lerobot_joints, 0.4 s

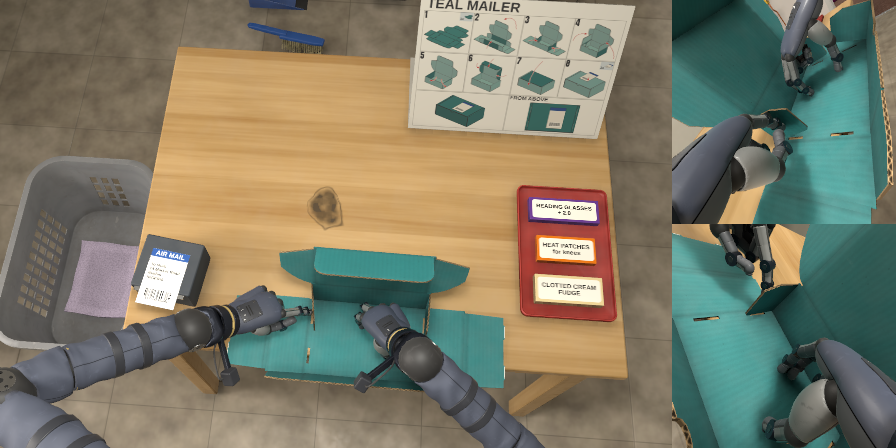R joints 18 22 -43 119 19 -79 20, 439 -38 757, 1 0 -100, 84 54 1, 55, tips 15 12 124, 24 82 125, 6 82 125, -10 40 66, -22 39 59. L joints 80 62 -115 115 66 -12 5, 455 153 772, 12 -19 -97, -52 83 -23, 0, tips 33 -78 94, 29 -110 121, 6 -40 64, -10 -37 59, -22 -38 55. Torso joints 627. Base. Camera 95 11 2124, 39 3 -92, 5 -100 -1
{"right_j1.pos": 18.5, "right_j2.pos": 22.2, "right_j3.pos": -43.4, "right_j4.pos": 119.3, "right_j5.pos": 18.6, "right_j6.pos": -79.4, "right_j7.pos": 19.8, "right_grip.pos": 58, "right_thumb_x.pos": 14.9, "right_thumb_y.pos": 11.6, "right_thumb_z.pos": 124.0, "right_index_x.pos": 23.9, "right_index_y.pos": 81.7, "right_index_z.pos": 125.3, "right_middle_x.pos": 5.9, "right_middle_y.pos": 82.0, "right_middle_z.pos": 125.0, "right_ring_x.pos": -9.8, "right_ring_y.pos": 40.4, "right_ring_z.pos": 66.0, "right_little_x.pos": -21.7, "right_little_y.pos": 38.7, "right_little_z.pos": 59.4, "left_j1.pos": 79.8, "left_j2.pos": 61.9, "left_j3.pos": -114.7, "left_j4.pos": 114.9, "left_j5.pos": 65.6, "left_j6.pos": -12.2, "left_j7.pos": 4.6, "left_grip.pos": 0, "left_thumb_x.pos": 32.6, "left_thumb_y.pos": -78.1, "left_thumb_z.pos": 94.4, "left_index_x.pos": 28.5, "left_index_y.pos": -109.8, "left_index_z.pos": 121.2, "left_middle_x.pos": 5.5, "left_middle_y.pos": -40.3, "left_middle_z.pos": 63.7, "left_ring_x.pos": -9.7, "left_ring_y.pos": -37.5, "left_ring_z.pos": 58.6, "left_little_x.pos": -22.0, "left_little_y.pos": -37.7, "left_little_z.pos": 54.6, "t1.pos": 626.8, "forward.pos": 0.0, "left.pos": 0.0, "turn_left.pos": 0.0}

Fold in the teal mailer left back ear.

{"right_j1.pos": 16.9, "right_j2.pos": 22.9, "right_j3.pos": -43.6, "right_j4.pos": 118.5, "right_j5.pos": 17.6, "right_j6.pos": -76.3, "right_j7.pos": 19.7, "right_grip.pos": 56, "right_thumb_x.pos": 17.8, "right_thumb_y.pos": 13.5, "right_thumb_z.pos": 125.0, "right_index_x.pos": 23.9, "right_index_y.pos": 81.4, "right_index_z.pos": 125.3, "right_middle_x.pos": 6.9, "right_middle_y.pos": 82.0, "right_middle_z.pos": 125.0, "right_ring_x.pos": -9.8, "right_ring_y.pos": 40.5, "right_ring_z.pos": 66.1, "right_little_x.pos": -21.2, "right_little_y.pos": 39.3, "right_little_z.pos": 59.1, "left_j1.pos": 60.7, "left_j2.pos": 56.9, "left_j3.pos": -92.7, "left_j4.pos": 121.7, "left_j5.pos": 33.2, "left_j6.pos": -37.0, "left_j7.pos": 40.8, "left_grip.pos": 0, "left_thumb_x.pos": 32.8, "left_thumb_y.pos": -78.9, "left_thumb_z.pos": 94.9, "left_index_x.pos": 29.5, "left_index_y.pos": -111.5, "left_index_z.pos": 120.4, "left_middle_x.pos": 5.4, "left_middle_y.pos": -40.2, "left_middle_z.pos": 64.3, "left_ring_x.pos": -9.7, "left_ring_y.pos": -37.5, "left_ring_z.pos": 58.9, "left_little_x.pos": -21.8, "left_little_y.pos": -37.8, "left_little_z.pos": 54.6, "t1.pos": 626.2, "forward.pos": 0.0, "left.pos": 0.0, "turn_left.pos": 0.0}
